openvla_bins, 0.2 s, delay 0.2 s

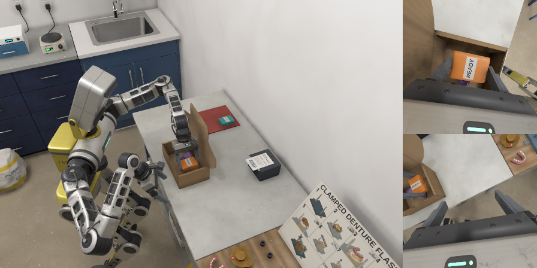R -144 215 1297, 54 56 63, 15 67 -73, 110. L -60 136 1544, 14 90 41, -92 27 -28, 77. Base. Camera 1242, -1 -73 -68

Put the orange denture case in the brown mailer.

128 128 128 128 128 128 255 128 141 141 128 128 128 160 128 128 128
